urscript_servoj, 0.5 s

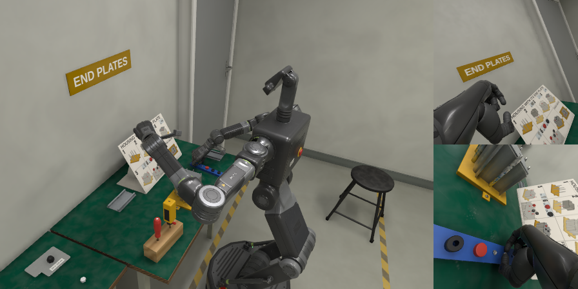R joints 49 37 -78 89 53 -37 -20, 487 -94 14, 27 -10 -96, 34 94 0, 0, tips 18 36 106, 19 55 107, 7 44 66, -10 40 58, -21 40 53. L joints 97 94 -83 112 127 -30 -18, 449 341 447, 44 -49 -75, -74 27 -61, 7, tips 18 -31 106, 18 -63 108, 6 -44 74, -10 -40 66, -21 -39 60. Torso joints 377. Base. Camera -351 1163 1138, 42 -73 -54, -85 -53 7
servoj([0.8614, 0.6391, -1.3552, 1.5605, 0.9332, -0.6419, -0.3549]) # right
rq_move(255) # right
set_thumb([0.018, 0.036, 0.106]) # right
set_index([0.019, 0.055, 0.107]) # right
set_middle([0.007, 0.044, 0.066]) # right
set_ring([-0.010, 0.040, 0.058]) # right
set_little([-0.021, 0.040, 0.053]) # right
servoj([1.6847, 1.6417, -1.4524, 1.9582, 2.2155, -0.5297, -0.3097]) # left
rq_move(236) # left
set_thumb([0.018, -0.031, 0.106]) # left
set_index([0.018, -0.063, 0.108]) # left
set_middle([0.006, -0.044, 0.074]) # left
set_ring([-0.010, -0.040, 0.066]) # left
set_little([-0.021, -0.039, 0.060]) # left
set_torso([0.377])
set_base([0.000, 0.000, 0.0000])

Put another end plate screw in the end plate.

servoj([0.8931, 0.6478, -1.3387, 1.6372, 0.9209, -0.7291, -0.2979]) # right
set_thumb([0.018, 0.040, 0.104]) # right
set_index([0.020, 0.051, 0.106]) # right
set_middle([0.007, 0.045, 0.063]) # right
set_ring([-0.010, 0.041, 0.057]) # right
set_little([-0.021, 0.041, 0.052]) # right
servoj([1.6848, 1.6423, -1.4529, 1.9575, 2.2182, -0.5299, -0.3124]) # left
set_index([0.018, -0.062, 0.108]) # left
set_base([0.000, 0.000, 0.0002])
